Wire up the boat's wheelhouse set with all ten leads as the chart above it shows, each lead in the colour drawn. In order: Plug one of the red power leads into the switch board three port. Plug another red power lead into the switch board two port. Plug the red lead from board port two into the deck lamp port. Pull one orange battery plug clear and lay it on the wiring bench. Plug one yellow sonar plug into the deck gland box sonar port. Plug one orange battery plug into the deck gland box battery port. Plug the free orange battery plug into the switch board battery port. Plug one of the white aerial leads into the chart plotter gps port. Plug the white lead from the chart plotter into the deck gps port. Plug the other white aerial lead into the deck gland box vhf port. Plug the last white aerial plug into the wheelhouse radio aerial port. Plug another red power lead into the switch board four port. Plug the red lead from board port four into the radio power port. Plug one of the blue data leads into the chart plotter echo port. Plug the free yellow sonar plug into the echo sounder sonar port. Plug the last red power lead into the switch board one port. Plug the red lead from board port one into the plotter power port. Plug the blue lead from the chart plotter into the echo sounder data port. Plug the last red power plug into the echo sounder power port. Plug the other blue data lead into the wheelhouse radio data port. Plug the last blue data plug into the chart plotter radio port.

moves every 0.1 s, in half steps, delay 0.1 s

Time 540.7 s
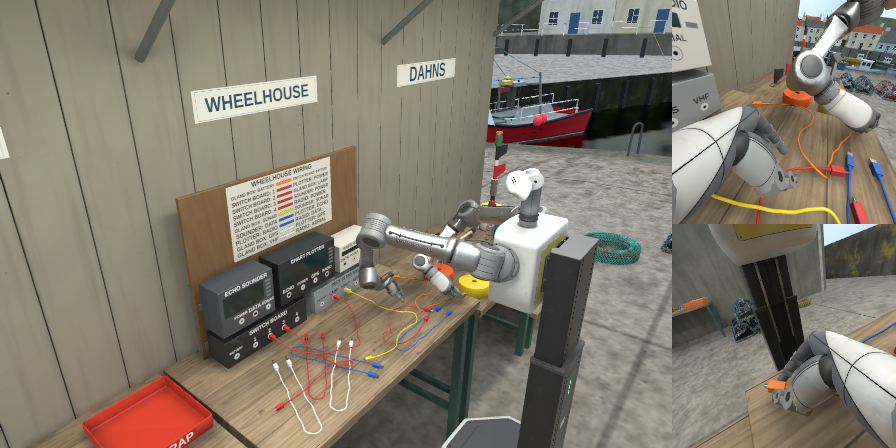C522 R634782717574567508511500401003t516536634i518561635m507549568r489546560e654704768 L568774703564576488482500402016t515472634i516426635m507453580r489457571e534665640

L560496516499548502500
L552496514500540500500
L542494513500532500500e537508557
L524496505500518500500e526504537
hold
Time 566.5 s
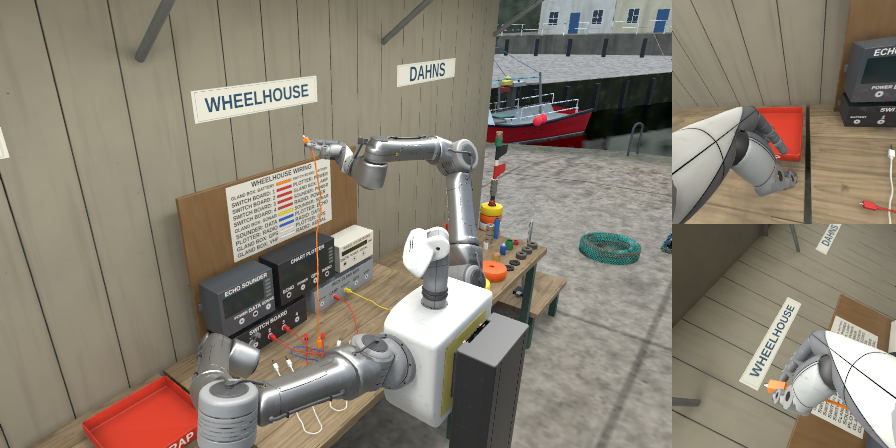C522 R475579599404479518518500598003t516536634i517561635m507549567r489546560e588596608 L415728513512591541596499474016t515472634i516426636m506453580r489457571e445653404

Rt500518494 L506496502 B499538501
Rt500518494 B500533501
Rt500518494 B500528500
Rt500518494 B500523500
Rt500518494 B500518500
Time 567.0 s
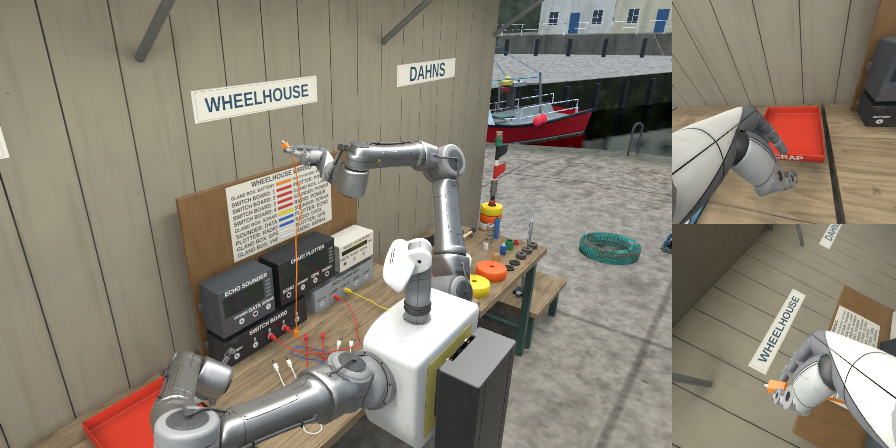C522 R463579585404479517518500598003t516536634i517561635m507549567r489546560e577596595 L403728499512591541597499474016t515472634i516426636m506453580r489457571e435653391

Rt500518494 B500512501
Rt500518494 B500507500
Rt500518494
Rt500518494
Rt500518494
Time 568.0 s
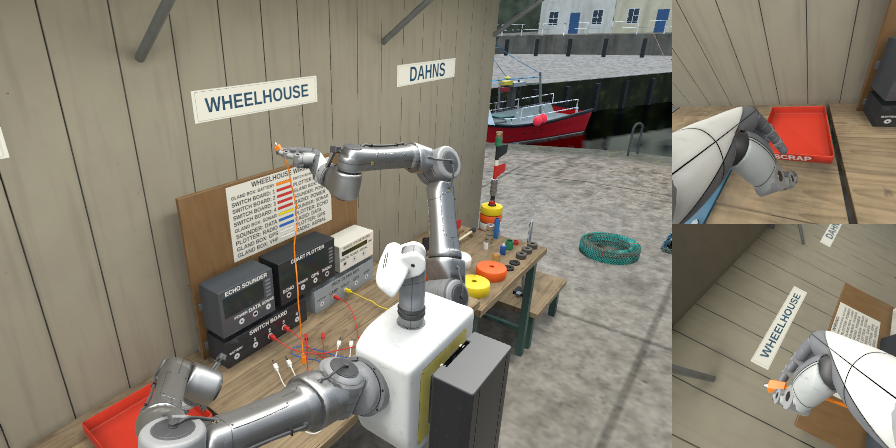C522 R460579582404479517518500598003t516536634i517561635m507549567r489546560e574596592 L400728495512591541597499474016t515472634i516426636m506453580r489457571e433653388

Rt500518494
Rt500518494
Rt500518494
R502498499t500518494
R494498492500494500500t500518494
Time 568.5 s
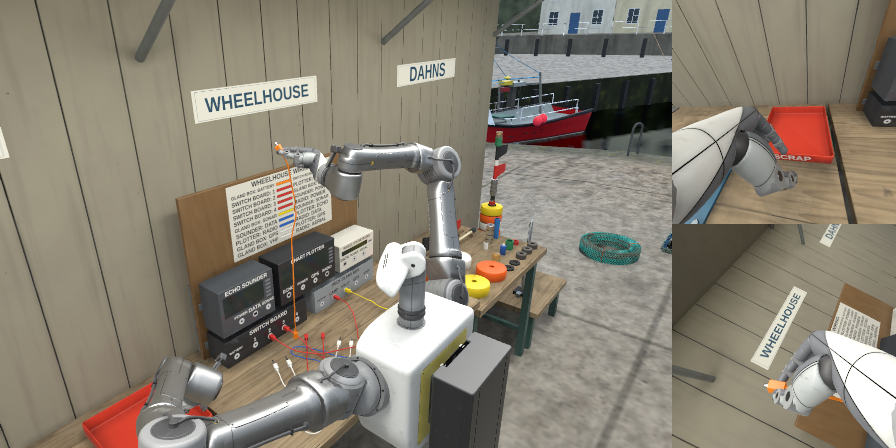C522 R460579582404479517518500598003t516536634i517561635m507549567r489546560e574596592 L400728496511591541597500474016t515472634i516426636m506453580r489457571e432653388

R484498485500486500500t500518494
R473498479500480500500t500518494
R464500474500476500500t500518494
R461500469500474500500t500520493i503481492
R460498467499472502500t501524491i504477490
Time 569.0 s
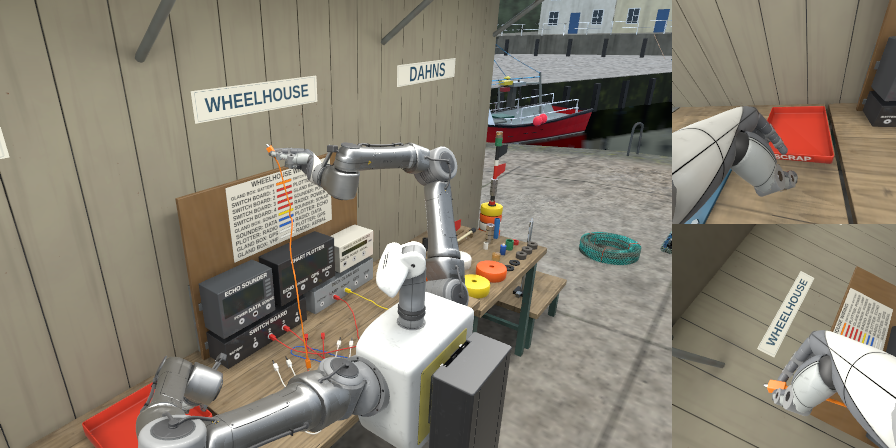C522 R453579576402480503503500600003t516536634i517561635m507549567r489546560e570597594 L400728496511591541597499474016t515472634i516426636m506453580r489457571e432653388

R459498469501472502500t501528489i505474488
R461498469502472501500t502532486i506470485e478508510
R461500469500472500500t503535484i505467482e477508508
R461498469500472500500t504539481i507464479
R459498471500472500500t504538481
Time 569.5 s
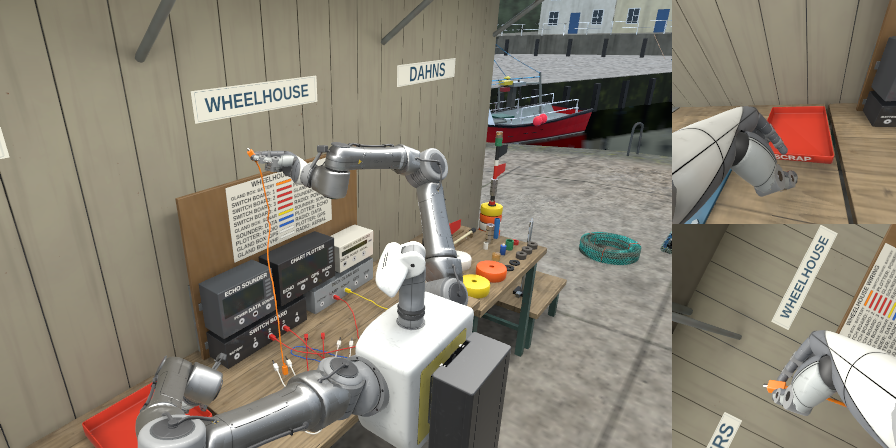C522 R441579567405479479478500598002t516536634i518561635m507549567r489546560e564600597 L400728496511591541597499474016t515472634i516426636m506453580r489457571e433653388

R459498471500472500500t504538481
R457500470500472500500t504538481
R459500471501472502500t504538481
R466498473501476502500t504538481e467510505
R475502478500482500500t504538481
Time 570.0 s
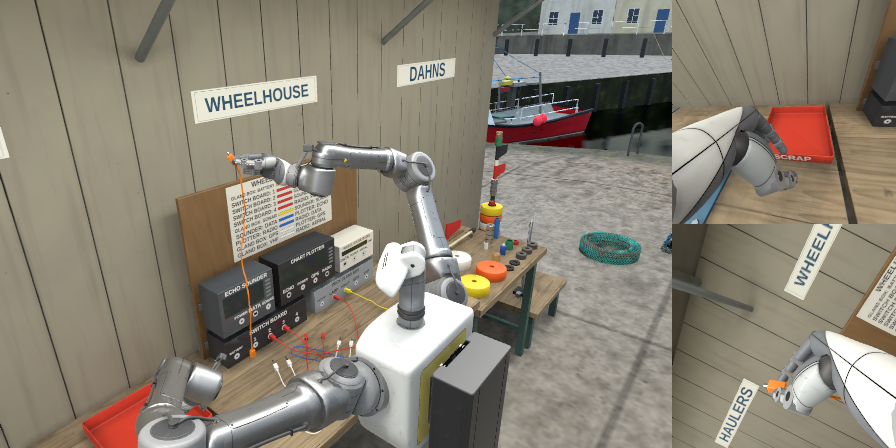C522 R429579558413479456455500589002t516537634i518561635m507549567r489546560e555603599 L400728496511591541597499474016t515472634i516426636m506453580r489457571e433653388

R488524486500488500500t504538481
R497556495t504538481
R504586501t503536483i507466481e484528526
R505604504t502528488i505473486m500500499r500501499e480532530
R510612509501504498500t500521492i503480491e482536532
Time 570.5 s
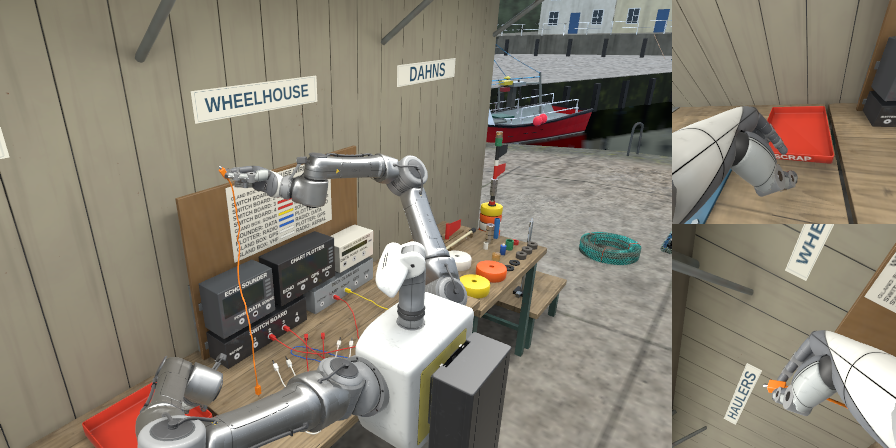C522 R426593555416479450449500586002t516537634i518561635m507549567r489546560e551608604 L400728496511591541597499474016t515472634i516426636m506453580r489457571e433653388

R517610520504508495500t501523491i504478490e489534530
R534604540505514489500t501527489i505474488e512524529
R548598561507520483500t502531487i506470485m500500501e534516525
R559596573508524480500t503535484i507467482r500499501e544512522
R560596577509526478500t504538481i508464478e540514521
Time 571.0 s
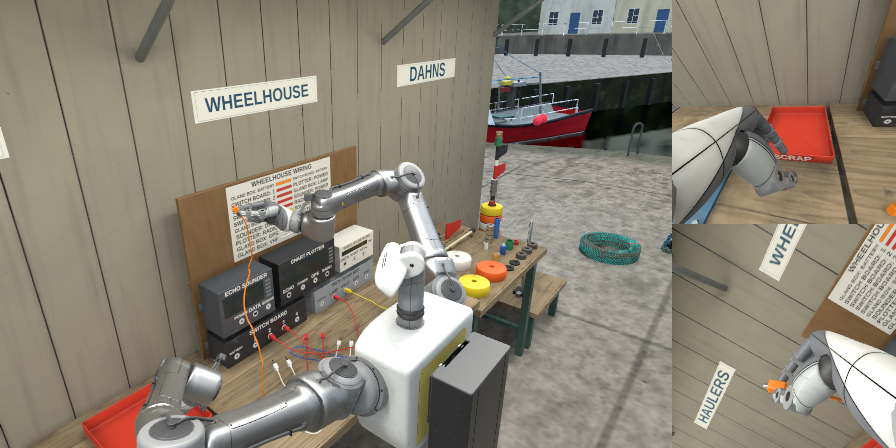C522 R432622566409489460459500591002t516537634i518561635m507549567r489547559e557615612 L400728496512591541597499474016t515472634i516426636m506453580r489457571e433653387

R558596576509528478500t503538481e534514519
R556598576507528477500t504538481e530516518
R555596573505528476500t504538481i508465479e526516516
R557596574503528476500t504538481e523518515
R559596574503528476500t504538481e520520517
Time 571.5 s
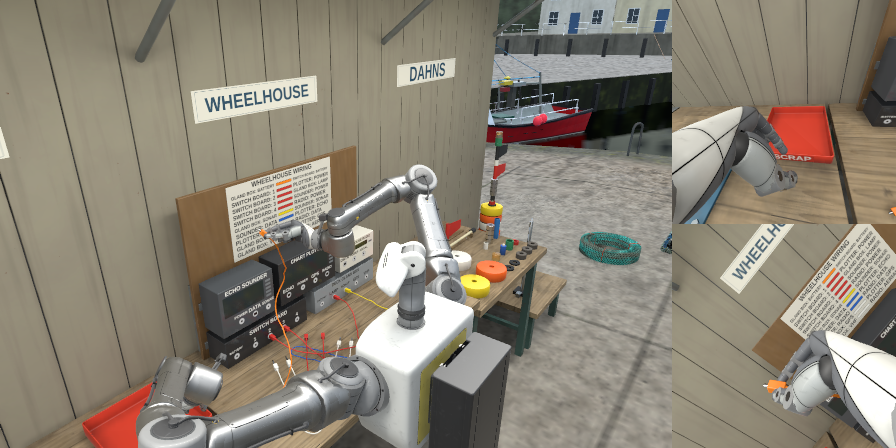C522 R447648586402509482482500598002t516537634i517561634m507549567r489546560e565619617 L400728496512591541597499474016t515472634i516426636m506453580r489457571e433653387

R559596574503528476500t504538481e515522519
R559598574501528475500t504538481e511524520
R556598576499528477500t503538481e507526519
R556598576497528476500t503538481e505528518
R557598574497528476500t503538481e502530520
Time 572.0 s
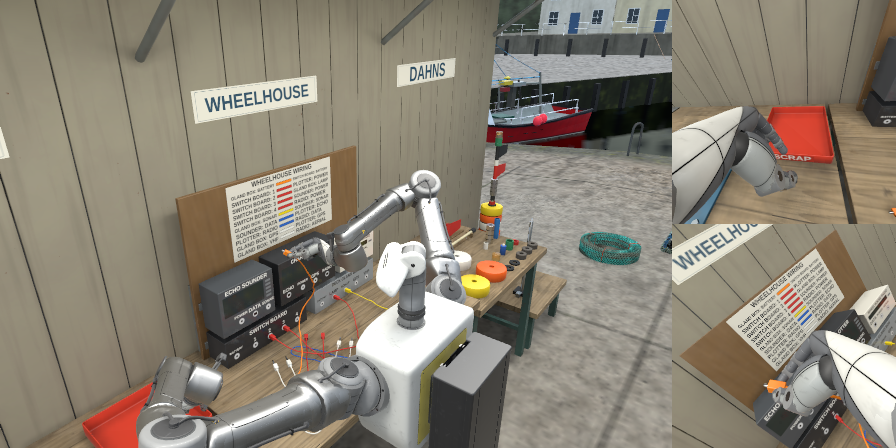C522 R461675607405529506506500600002t516537634i517561634m507549567r489546560e569626622 L400728496511591541597499474016t515472634i516426636m506453580r489457571e433653387

R556598576497528476500t503538481e500534521
R556596578497528476500t503538481e498536520
R556596578495528475500t503538481e498536520
R554598575492528477500t503538481e496538520
R552598575492528479500t503538481e492536519
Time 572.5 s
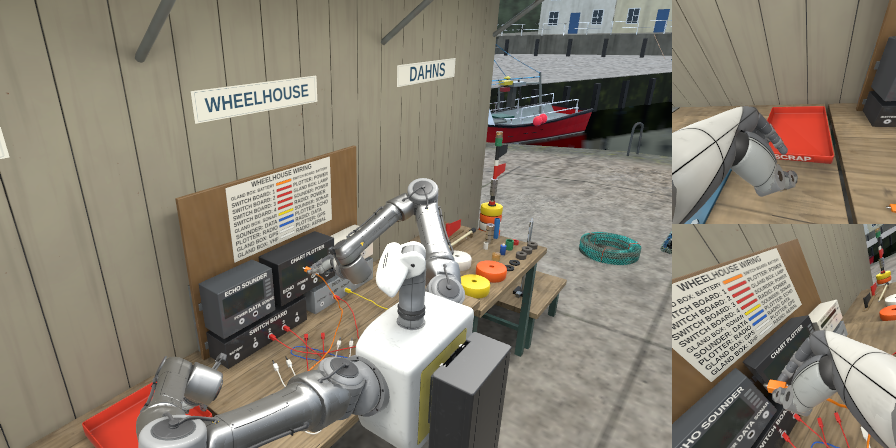C522 R475699625415547525528500596002t516537634i517561634m507549567r489546560e570633626 L400728496511591541597500474016t515472634i516426636m506453580r489457571e433653387

R552596577492528479500t503538481
R549594578490526478500t503538481
R547596579490526478500t503538481
R546598581489526480500t503538481
R542596582489526482500t503538481e481544515
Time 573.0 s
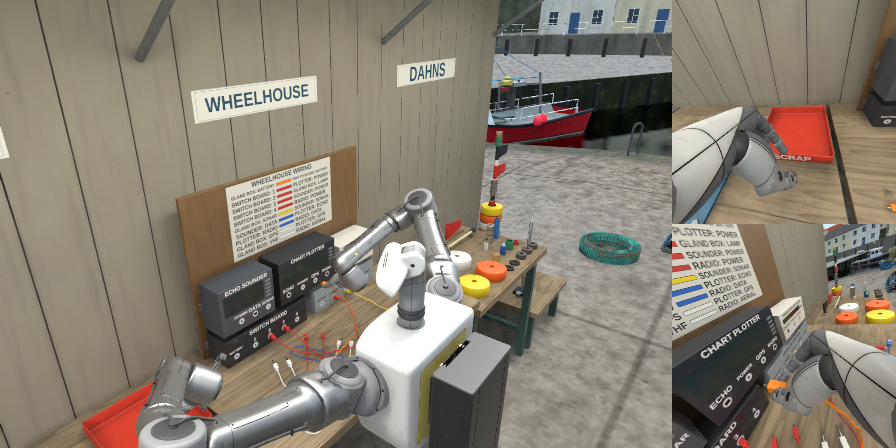C522 R489729649436566539552500585002t516537634i517561634m507549567r489546560e569647632 L400728496511591541597500474016t515472634i516426636m506453580r489457571e433653387

R539596583488524484500t503538481e479544514
R534596586490520486500t503538481e479550514
R526598587492514491500t503538481e481556515
R517598589t503538481e477564514
R498594587t503538481e467566511
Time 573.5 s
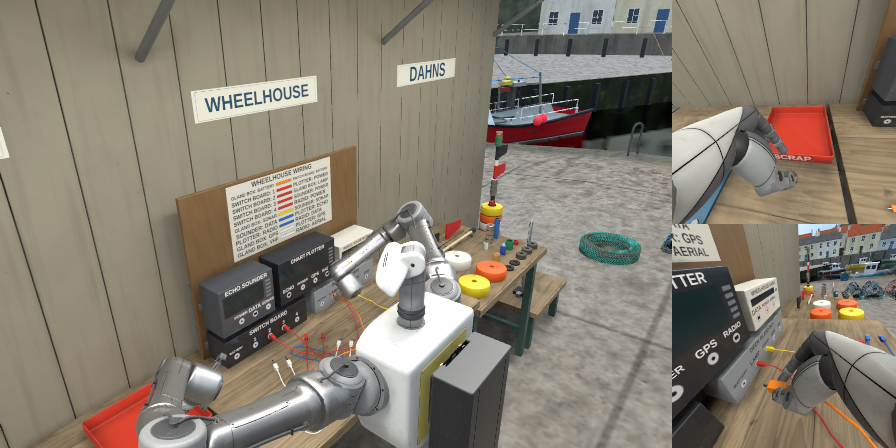C522 R498756672452576543566500575002t516537634i517561634m507549567r489546560e564660636 L400728496511591541597500474016t515472634i516426636m506453580r489457571e433653387

R479590581t503538481
R465576567t503538481
R459558550t503538481
R462540536t503538481
R468526524t503538481
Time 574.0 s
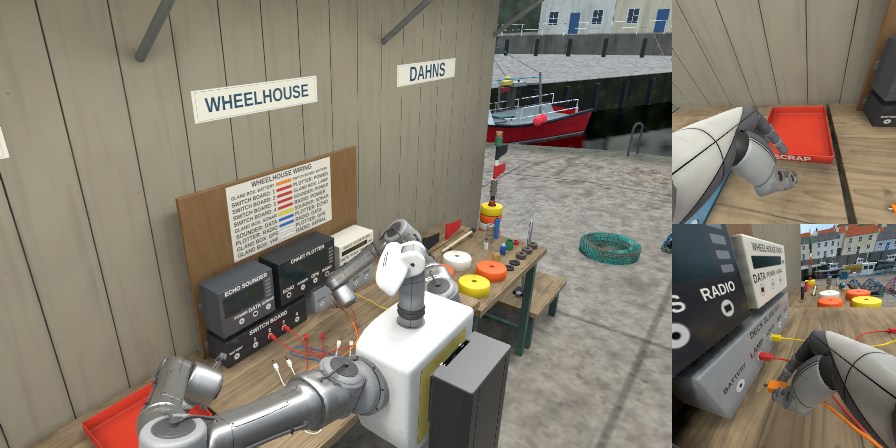C522 R491777691452577543566500575002t516537634i517561634m507549567r489546560e553677637 L400728496511591541597499474016t515472634i516426636m506453580r489457571e433653387

R479512513t503538481
Rt503538481
Rt503536483i507466481
Rt501529488i505473486m500500499r500501499
Rt500521492i504480491
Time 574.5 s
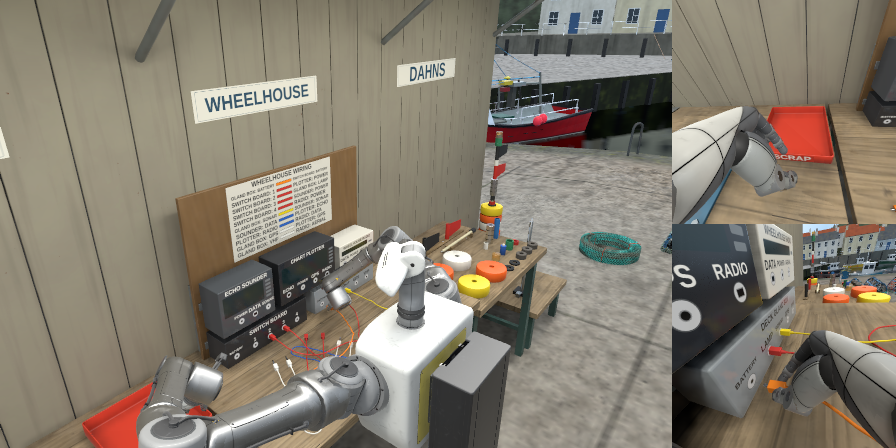C522 R488780693452576543566500575002t516537634i518561635m507549567r489546560e550679636 L400728496511591541597500474016t515472634i516426636m506453580r489457571e433653387

Rt499517494i502484493
Rt499517494
R500498500t500517494i499484493m500500501
Rt500518494
R501498498t500518494r500499501
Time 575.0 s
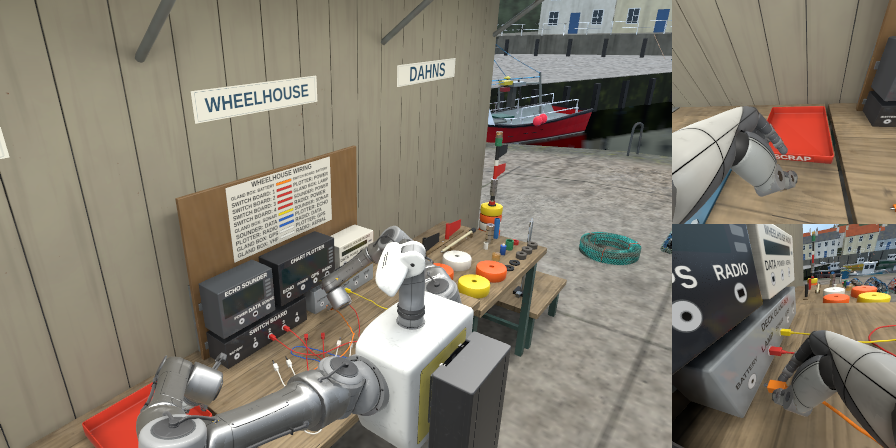C522 R487780693452576543566500575003t516536634i517561635m507549567r489547559e550679636 L400728496511591541597499474016t515472634i516426636m506453580r489457571e433653387

Rt500518494
Rt500518494
R499498502500502500500t500518494
R493498508500506500500t500518494
R488500513500508500500t500518494
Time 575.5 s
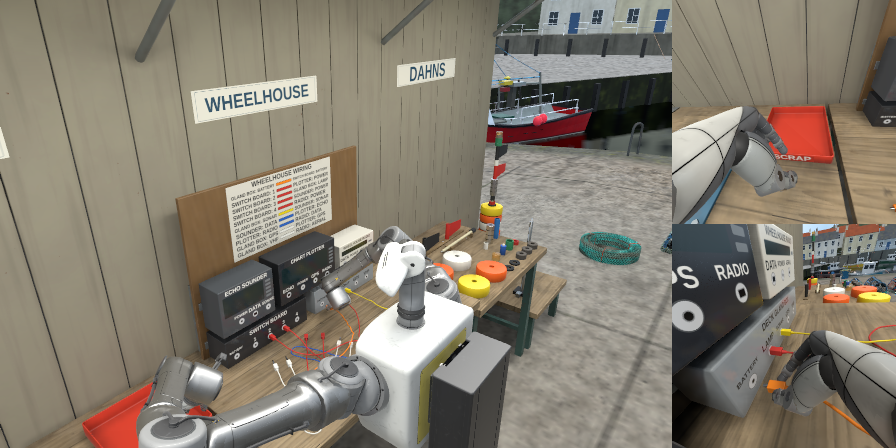C522 R487779694452576543567500574003t516536634i518561635m507549567r489546560e549680636 L400728496511591541597500474016t515472634i516426636m506453580r489457571e433653387

R485500514500508500500t500518494
R488498511502506501500t500518494
R491498510t500518494
R493498508t500518494
R494498506t500518494
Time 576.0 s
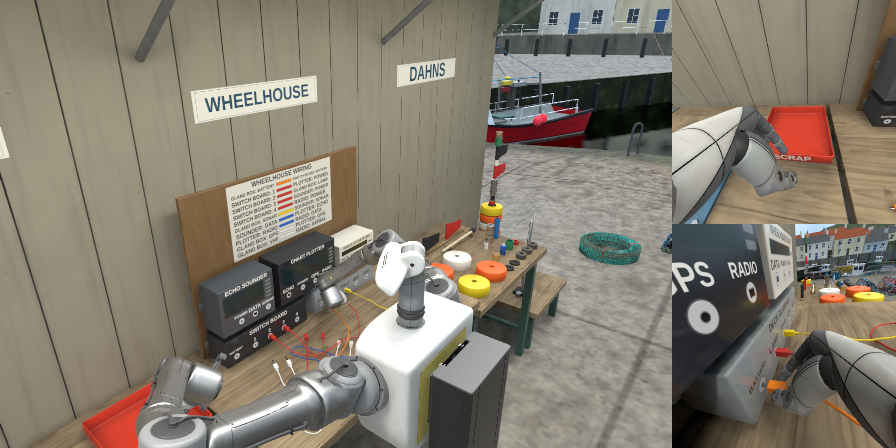C522 R483780697454576546571500571003t516536634i518562635m507549567r489546560e545683635 L400728496511591541597499474016t515472634i516426636m506453580r489457571e433653387

R494498505t500520493i502481492
Rt501524491i503478490
Rt502528489i505474488
Rt503532486i506471485
Rt503535484i506468482
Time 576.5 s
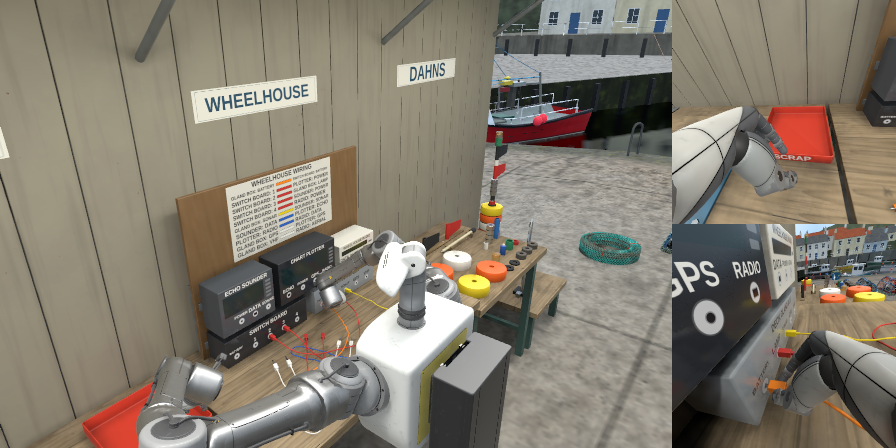C522 R483780697454576546571500571003t516536634i517561634m507549567r489546560e545683635 L400728496511591541597500474016t515472634i516426636m506453580r489457571e433653387

R496498505t504539481i508465479
R494500506t504538481
R491500510t504538481
R488500511t504538481
R486500512t504538481
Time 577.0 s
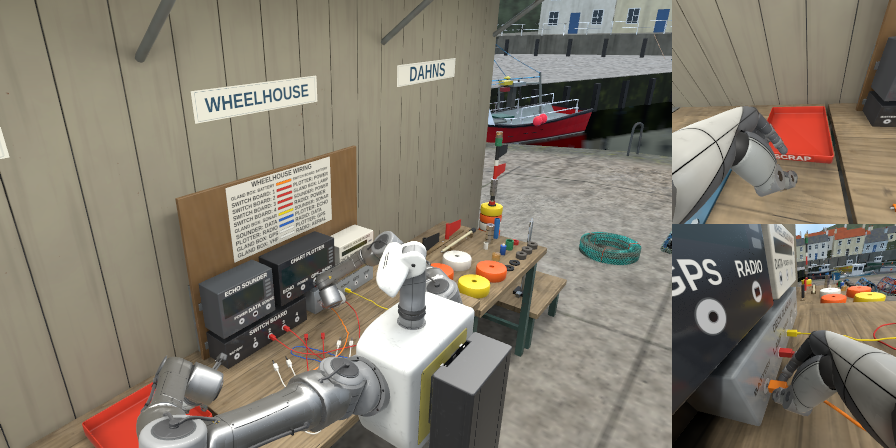C522 R482780698455576546571500571002t516537633i517561634m507549567r489546560e544684634 L401728495511591541597500474016t515472634i516426636m506453580r489457571e433653388

R488500513t504538481
R491500510t504538481
Rt505538481
R493498508499500502500t505538481
Rt505538481
Rt505538481
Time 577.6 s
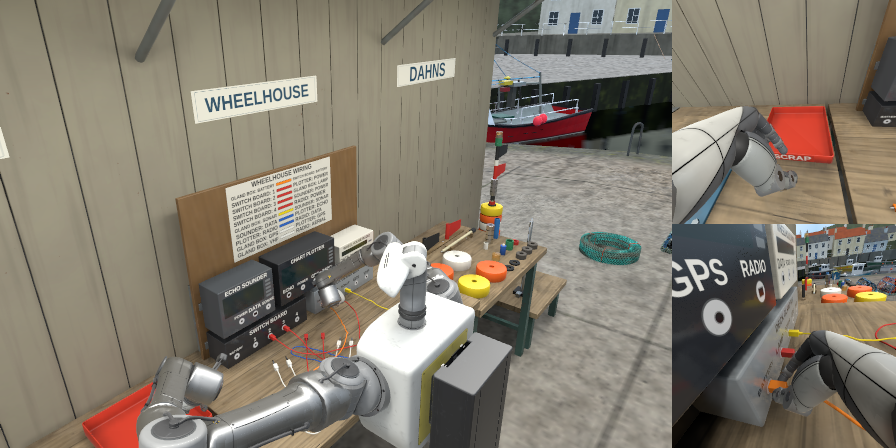C522 R481780699454576546571500571002t516537633i517561634m507549567r489546560e543684634 L400728495511591541597500474016t515472634i516426636m506453580r489457571e432653388

R494498506t502522492i504479491
R497498503t500502499i500498499
R499498502t500499500i500501500
hold
Rt500499500
Ri500500499
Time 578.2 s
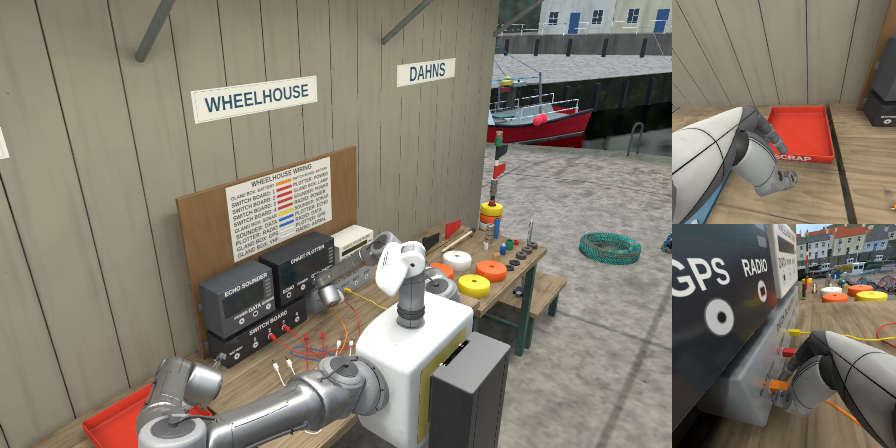C522 R481780699454576546571500571006t516535634i517564635m507549568r489546560e543684634 L400728496511591541597499474016t515472634i516426636m506453580r489457571e433653387

R506490495t499496500i499504500
R509480492t499492500i499509500m500498504r500498505
R517470486t499494501i499510501m500497506
R526462477i500506501m500500506r500499506
R538456466m500500504r500499506e530450505
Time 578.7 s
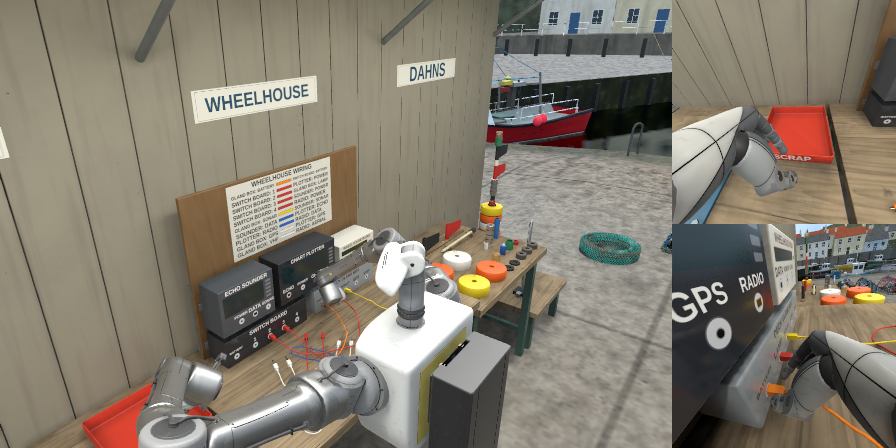C522 R484774696454576546571500571016t515527634i516574635m507546573r489545565e548678636 L400728496511591541597499474016t515472634i516426636m506453580r489457571e433653387

R544454451500496500500r500499505e540448506
R536462431500488500500m500500502r500499504e543454505
R510472413500474500500m500500502e533462502
R484482401498462499500m500500502e517472499
R470488394499456498500m500500502e505478497
